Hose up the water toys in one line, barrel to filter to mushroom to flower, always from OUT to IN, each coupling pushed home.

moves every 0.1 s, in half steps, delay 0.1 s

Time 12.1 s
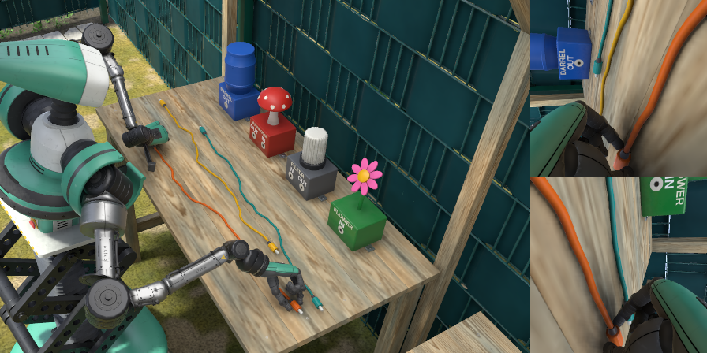C541 R539803478541572444581500559008t515531624i515564626m506544574r490540566l478539559e431764443 L422805639460572556418500442009t514470624i515435625m506457574r490460566l478461560e383720657

Rt500504500i501494500 Lt501495500
Rt500499500i500496500 Lt501495500i501506500
Rt501511496i502487495m500500499r500500499l501500499 Lt501499500i501507500
Rt502522491i504477490m500500497r500500497l501500497 Lt502490496i502512496m500500499r500500499l501500499
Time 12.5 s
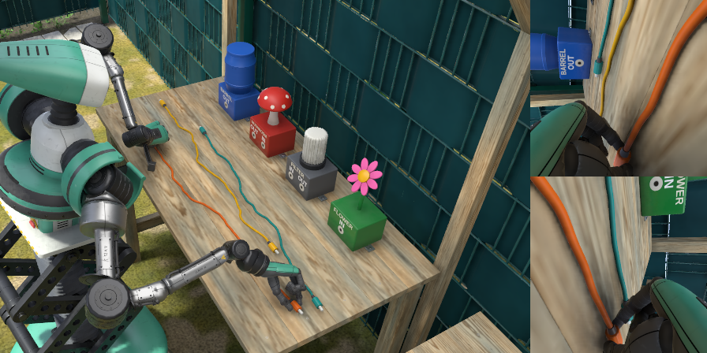C541 R539803478541572444581500559007t515531625i515561626m506544574r490540566l478539559e431764443 L422805639460572556418500442005t514467625i515437626m506457574r490460566l478461560e383720657

Rt502520493i503482493 Lt503478491i504523490m500500497r500500497l501500497
Rt501514496i502488496m500500497r500500497 L498500500t504469486i506530485
Rm500500497r500500497l501500497 L498498500m500500497r500500497
R500494500t502514496m500500497 L500494500m500500497r500500497l501500497
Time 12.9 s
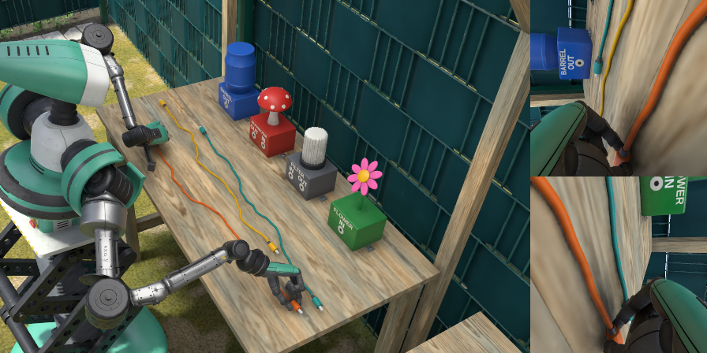C541 R539803478541572444581500559005t515532624i516560625m506544570r490540562l479539556e431764443 L422805639460572556418500442003t515465624i515439625m506456571r490460563l479461557e383720657

R499484504500498500500m500500497r500500497 L502484502500502500500t503478492i504522491m500500497
R498472510500496500500m500500497r500500497l500500498 L505476503500506500500t502486496i503514495m500500497r500500497
R495464521500490502500 L507472509498514500500t501487496i502513495m500500497r500500497l500500498e476472504
R495456533500482502500m500500497r500501498l500501498e504488497 L512470514498522500500t502486496m500500497l500500498e460464504
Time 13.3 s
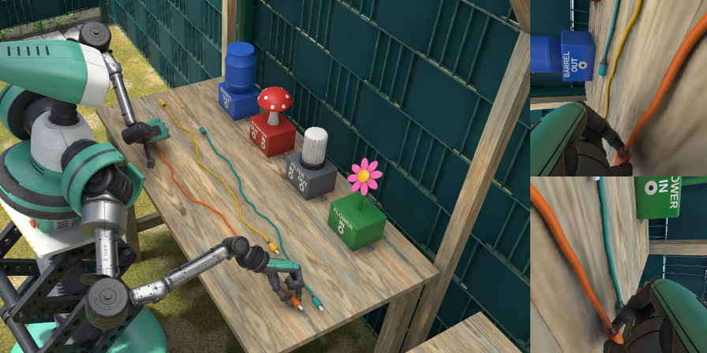C541 R539798481543572445579500561005t515532624i516560625m507544567r490540559l479539553e431762443 L423801640463573558416499446004t514466624i516439625m507456568r490460560l479461554e380717657

R493452550501476504500e510488497 L522462523496530501500m500500497r500499497l500499498
R491452562501472504500m500500497r500501499e516486498 L531460530496534503500
R491454572503468504500e522482499 L533460533496536501500t502484494i502515495m500500497l500499499e422486522
R490462578503466506500m500501498r499501499l500501499e526482500 L529468532494538501500t502481493i503518494m500499498r499499499l500499499e413510527
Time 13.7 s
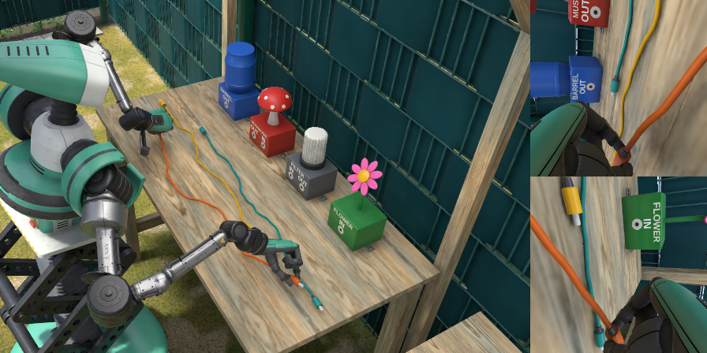C541 R538788493551573455565501576005t515532624i516560625m507544564r491541558l479540552e434759442 L430793646476574563406497467004t514466624i515439625m507456564r491459557l479460552e367711660

R488474585501466506500e535484503 L525474533494538501500t503478492i504521492e411526527
R487482591501466504500e541484506 L527476534496538501500t503476490i504524490r499499499l500499499e415530525
R488492595501466504500r500501499l500501499e546482509 L530480536496538501500t504473489i505527488r500498499e422536518
R488494595503466506500e548480511 L532482538496538499500t504471487i501529485e427536513
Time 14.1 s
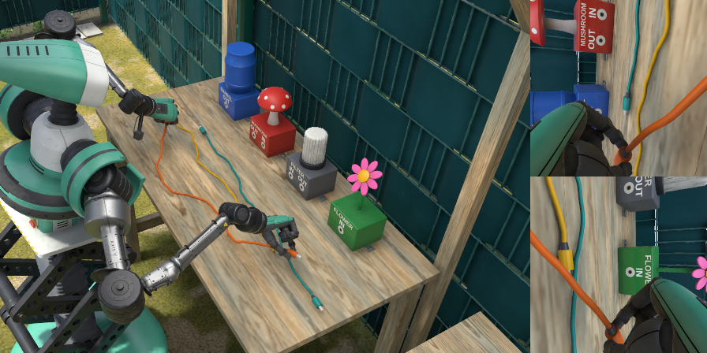C541 R536785510557575467547503588005t515532624i516560625m507545563r490541557l479541551e440757443 L435789652491576564401496491001t513464623i524440626m507455563r490458556l478459551e354715664

R488496593503466506500r500502499e551480515 L532488540496538499500t509473488i497528485e438528507
R490496593503466506500t502517494i503484494e553478518 L533490542496538501500t513473488i503529486e450524503
R490496593501466506500t501514496i502487496e556476522 L535492543496538501500i504528486e460524500
R490496593501464504500 L537494543494538501500e474518502
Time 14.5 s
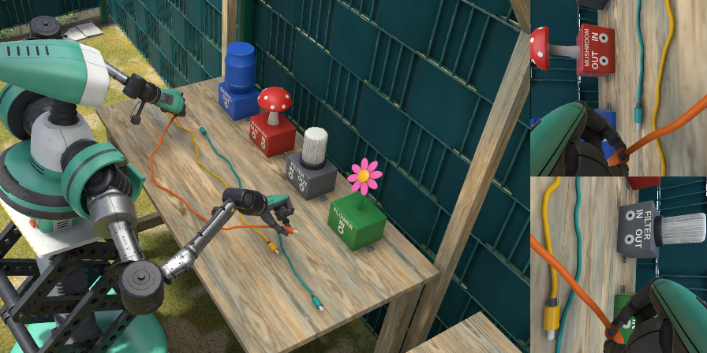C541 R533784533561578484521504598005t515532624i516560625m507545563r490543556l478542550e454751447 L444786661510578562402496521003t512465624i516440625m507455563r490457556l478459551e339722666

R490498593503464504500t502517494i502484494 L537496543494538501500
R490496593503466506500t503520493i504481492 L537494543496540501500t506470486i505527487
R490498593501466506500t503523491i504478490 L536498541496540501500e508502501
R490498593501464506500t503525490i504476489 L538496541496538501500e516502502
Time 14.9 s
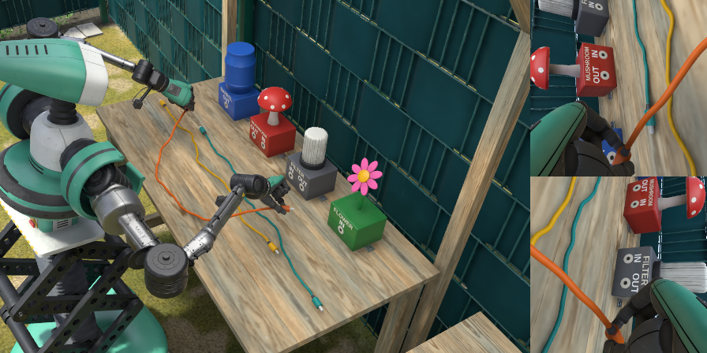C541 R531783553560580499496504600005t515533624i517560625m507545563r490543556l478542550e466743455 L452785669525581554412496547003t517466624i516440625m507455563r490457556l478459551e339723666

R490498593503464504500t504528488i504473487 L539496543496538501500
R492496592503466504500t504529487i505472487 L539494545496538501500
R492496592503466506500i504472486 L537496543496538501500
R491496590503466506500 L534498539496538501500
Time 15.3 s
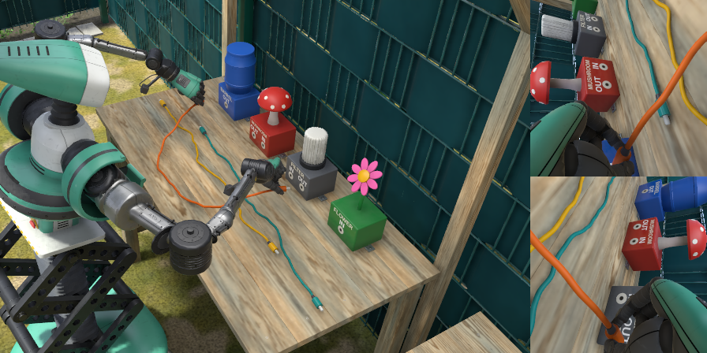C541 R529783570557581513474503597004t515534624i517560625m507545563r490543556l478542550e475737463 L460785677536582544425497566003t517465624i516440625m507455563r490457556l478459551e343724667

R492498582503470504500 L534498535496538499500
R495498572503474504500e534474562 L531498532496534499500
R496498557501478504500 L524498527498526500500
R496498541500484502500t503522492i504478491 L517498518498518500500t502474489i504525489
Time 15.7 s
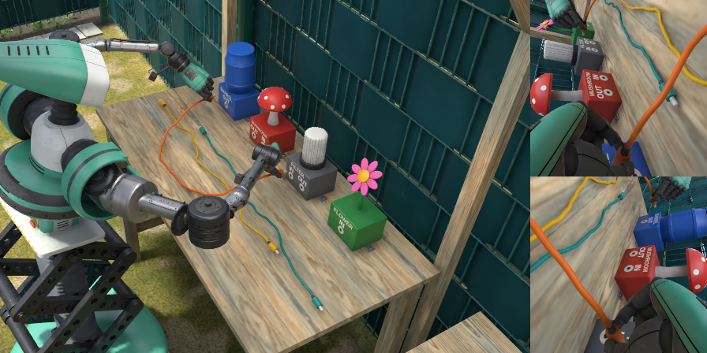C541 R528783587550583525455500589004t515534624i516560625m507545563r490543556l478542550e484731477 L467785684546583531444500583003t517465624i516440625m507455563r490457556l478459551e353733668

R497500523500490502500t502513496i502486495m500500499r500500499 L507500509t501482493i502517493m500500499
R499498506502496500500t502512496i502487496 Lt500487496i501512496
Rt502513496
Rm500500501 Li502513496
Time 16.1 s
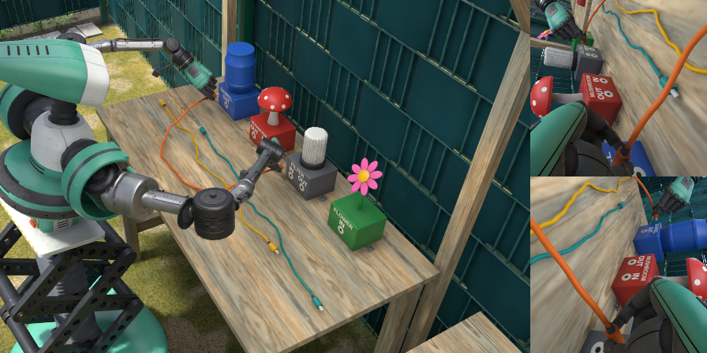C541 R527783592548583528449500586005t516533624i515560625m507545562r490543555l478542550e487730482 L469785686547584528449501586004t516466624i515439625m507455562r490457556l478459551e358735667

R500500500 L500498500500502500500
hold
R502510498 L499510506500502500500
R507526491502498498500 L498528514500504500500
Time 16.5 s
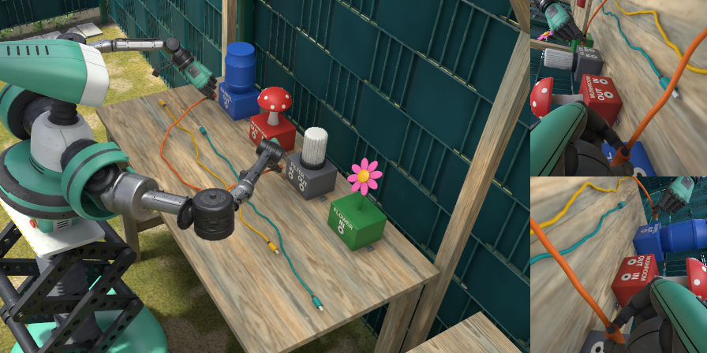C541 R527783592548583528449500586005t516533624i515560626m507545563r490543555l478542550e487730482 L469785687548583527450500586004t516466624i515439625m507455562r490457556l478459551e359735667

R514540486501496496500 L499544522500508500500
R519548489503496493500 L504552528500512502500e535524493
R518544495 L510546525500510502500
R515532506 L516534514
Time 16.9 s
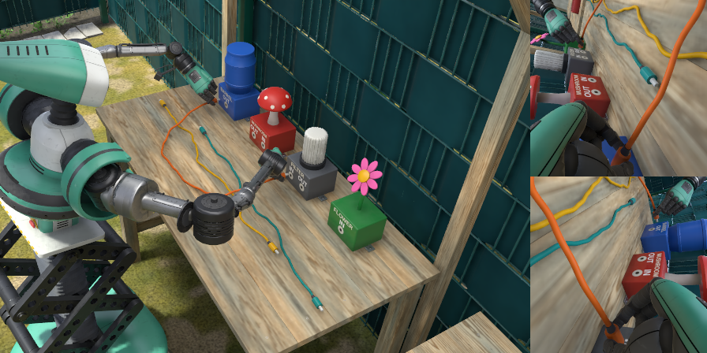C541 R530791590550581531447500585005t516533624i515560626m507545563r490543555l478542550e487733482 L469794691549584524455500589004t516466624i515439625m507455562r490457556l478459551e363739667

R508516511 L515520504
R503506506
hold
hold
